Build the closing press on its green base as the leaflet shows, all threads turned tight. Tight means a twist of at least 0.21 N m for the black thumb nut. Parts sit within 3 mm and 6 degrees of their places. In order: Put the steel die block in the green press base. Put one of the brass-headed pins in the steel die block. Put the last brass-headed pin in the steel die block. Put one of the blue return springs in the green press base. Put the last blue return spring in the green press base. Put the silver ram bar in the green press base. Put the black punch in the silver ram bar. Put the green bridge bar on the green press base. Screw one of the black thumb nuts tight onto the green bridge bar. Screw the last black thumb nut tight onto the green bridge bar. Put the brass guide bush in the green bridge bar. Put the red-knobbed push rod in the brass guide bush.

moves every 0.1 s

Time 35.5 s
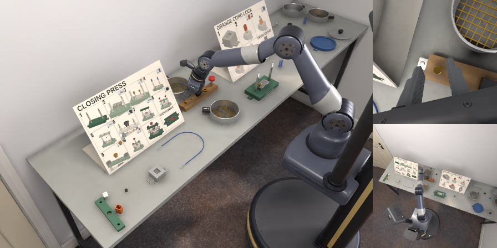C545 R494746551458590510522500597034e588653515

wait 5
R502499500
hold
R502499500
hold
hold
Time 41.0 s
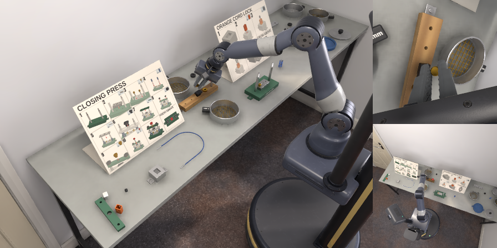C545 R508735556457588518412454511012e601643512

R507497502509484497500
R507498503509484497500
R507498502509484497500
R507498502509484497500
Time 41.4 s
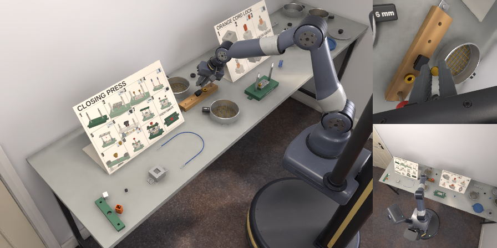C545 R511734557456588519410459483012e603642512

R507498502509484497500
R507498503509484497500
R507497503509484497500
R507498503509484496500
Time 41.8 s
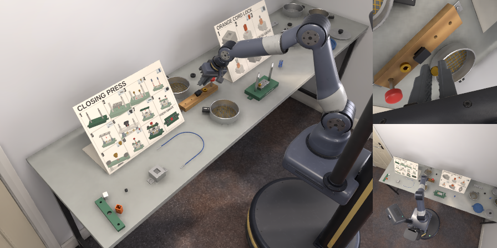C545 R514733559456587520416468456012e605641512

R506498502509484496500
R506498502509484496500
R507497502509484497500
R507497503509484497500
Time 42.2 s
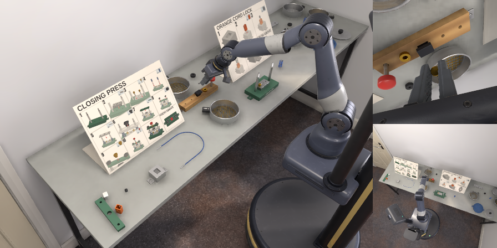C545 R516732560456587522429480433012e607640511

R507498503509484496500
R507498502509484496500
R506498502509484496500
R506498502509484496500
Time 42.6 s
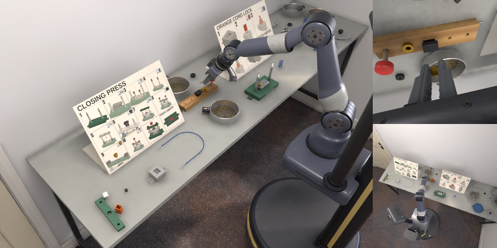C545 R519732561456587523447495416012e609639511

R507498502509484496500
R507497503509485496500
R507498503509485496500
R507498503509484496500
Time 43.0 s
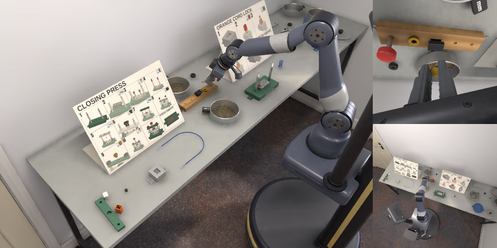C545 R521731562456586524468510406012e611638510

R506498502509484496500
R506498502509484495500
R507498502509484495500
R507498502509485496500
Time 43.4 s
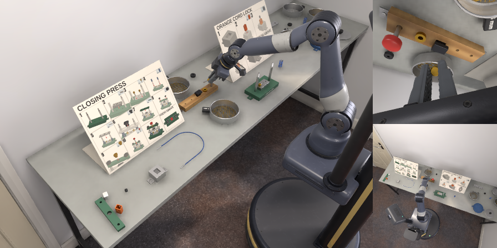C545 R524731563456586525493525403012e612637510

R507498503509485496500
R506498503509484495500
R506497502509484495500
R507497502509485496500
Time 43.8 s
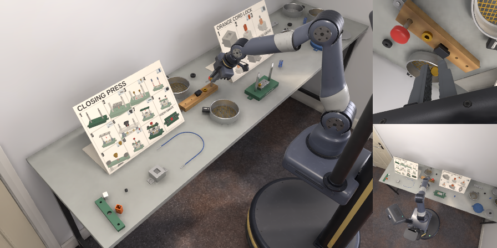C545 R526730564456586527518538409012e614636510

R507498503509485496500
R507498503509484495500
R506498502509484495500
R506498502509485495500
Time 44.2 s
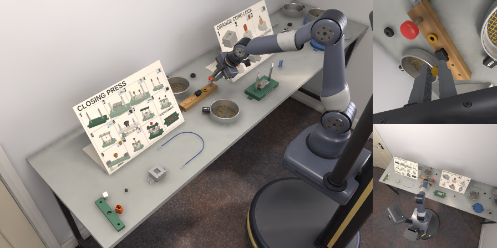C545 R529729565455585528542547422012e616635509

R507498502510485495500
R507498502509484495500
R506498503509484495500
R506498503509485495500
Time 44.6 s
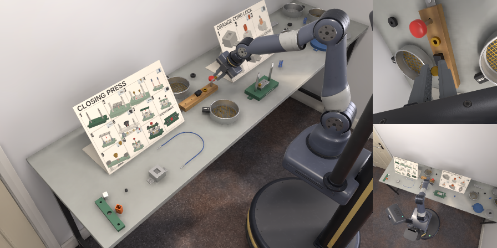C545 R531729566455585529562553442012e618635509

R507498502509485495500
R507498502509485495500
R506498503509485495500
R506498503509484495500
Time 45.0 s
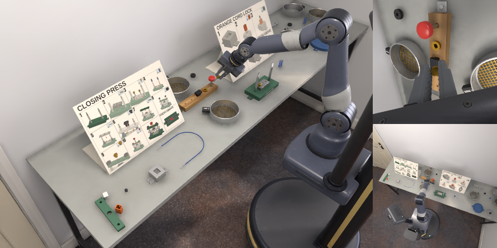C545 R534728567455584531577554466012e619634508

R507498502509484495500
R507497502510485495500
R506497502510485494500
R506498503509485494500
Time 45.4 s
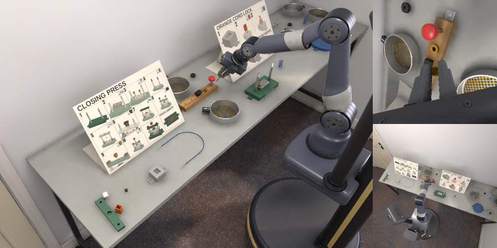C545 R536727568455583532587549493012e621633507

R507498503509485494500
R507498502509485495500
R506498502509485495500
R506498502509485494500
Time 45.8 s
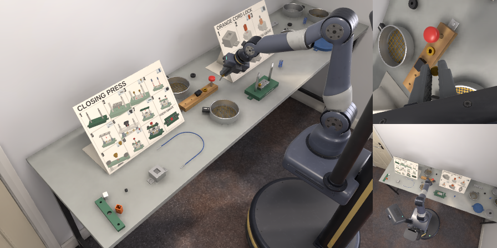C545 R539727569455583533589541520012e623633507

R506498502509485494500
R507498503509485494500
R507498503510485494500
R506499502508488495500
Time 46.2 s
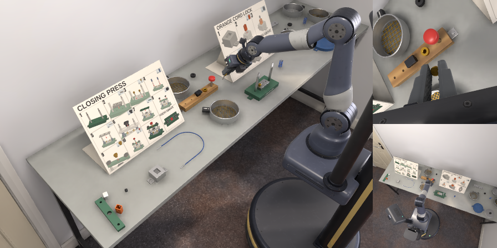C545 R541726570455582535585528545012e625632506

R503499501
hold
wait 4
R500500500
hold
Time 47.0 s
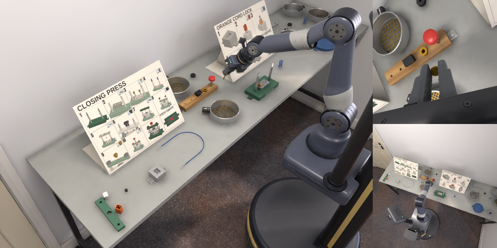C545 R542726570455582535584526547012e625632506

hold
hold
R509498503502497499500
R516498506504495498500
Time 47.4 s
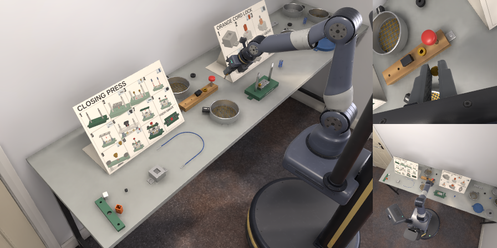C545 R544726571455582535583524550012e626632506

R515499506500502500500
R511500504495511503500
R508500503492516505500
R507500502492516506500
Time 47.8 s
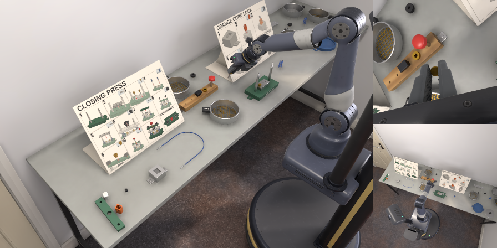C545 R548726573457582536589532534012e628631505

R506500502492516506500
R506500502492516506500
R506500502492516506500
R506500502492516506500
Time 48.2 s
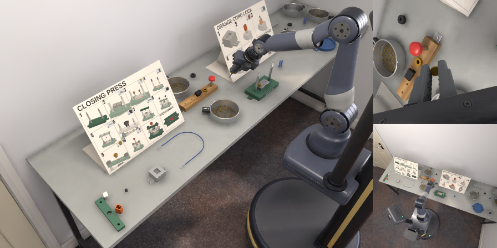C545 R550726574458583537590543508012e629631505

R506500502492516506500
R506500502492515506500
R506500502492515507500
R506500502492516507500
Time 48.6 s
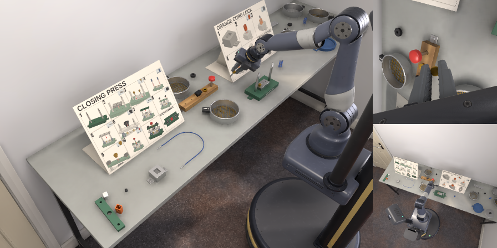C545 R553727575458583536584551481012e630631505

R506500502492516506500
R505500502492516506500
R505500502492516506500
R506500502492516506500
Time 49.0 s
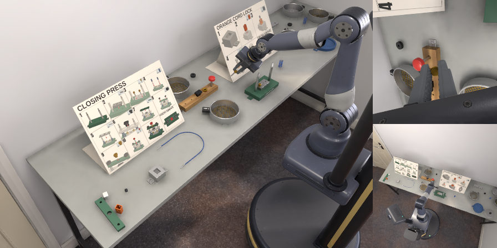C545 R555727575459584536571554455012e630631505

R506500502492516506500
R506500502493516506500
R506501502493516506500
R506501502492516506500
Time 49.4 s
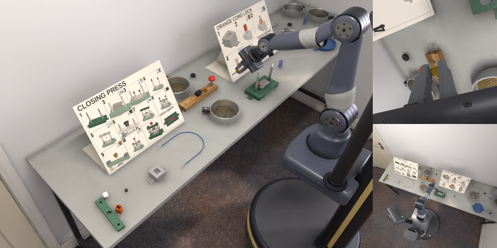C545 R557727576460584537552554433012e631631505

R506500501492516506500
R506500501493516506500
R506500502493515506500
R506500503493516506500
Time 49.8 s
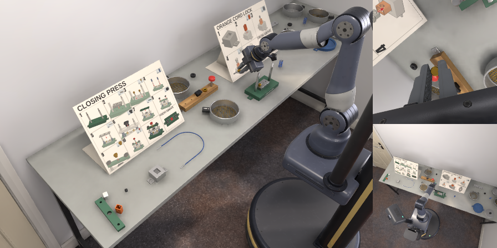C545 R560727577461584537529549418012e632631505

R506500502492516506500
R505500502493516506500
R505500502493516506500
R506500502493516506500
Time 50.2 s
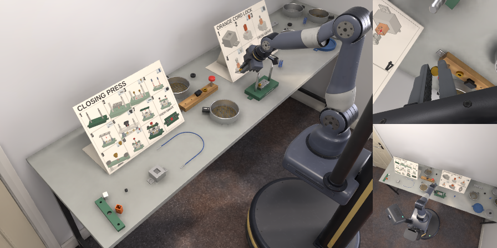C545 R562728578462585537503541409012e632631504

R506500502493516506500
R506500502493516506500
R506500502493516506500
R506500502493517506500
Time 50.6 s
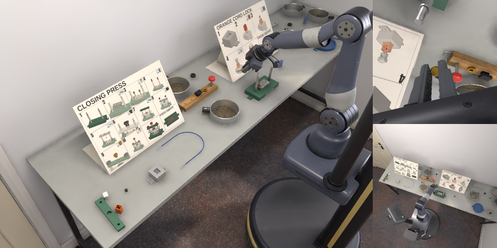C545 R564728579463585537476530407012e633630504

R506501502493517506500
R506501502493516506500
R505500502493516507500
R505500501493516507500
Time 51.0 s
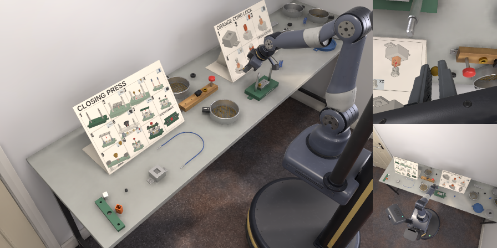C545 R566728580464586537452516414012e633630504

R506500501493516506500
R507500502493517506500
R506500502493517506500
R505500502494516506500
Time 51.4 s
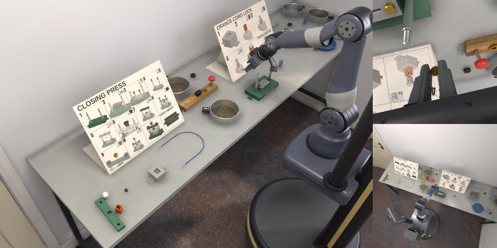C545 R569728580465586537431502428012e634630504

R505500502494516506500
R506500502493516506500
R506500502493517506500
R506500502494517506500
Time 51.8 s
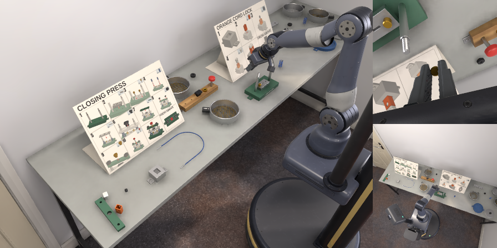C545 R571729581466587537415489448012e634630504

R506500502494516506500
R506500502494516507500
R505500502494517506500
R505501502494517506500
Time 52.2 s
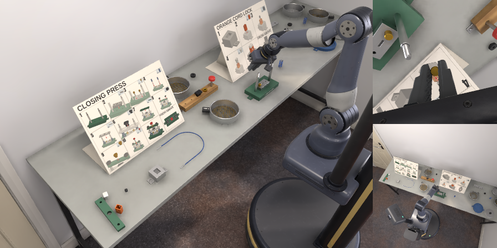C545 R573729582467587537407477473012e635630504

R506501502494517506500
R506500502494516506500
R506500502494516506500
R506500502494517507500
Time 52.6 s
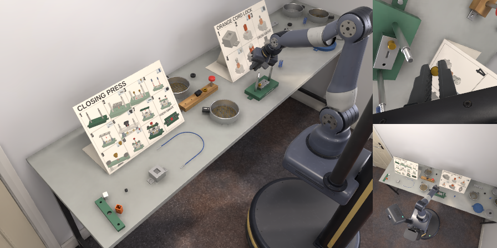C545 R576729583468587537406466499012e635630504

R506500502494517507500
R505500502494516506500
R505501502494516506500
R506501502494517506500
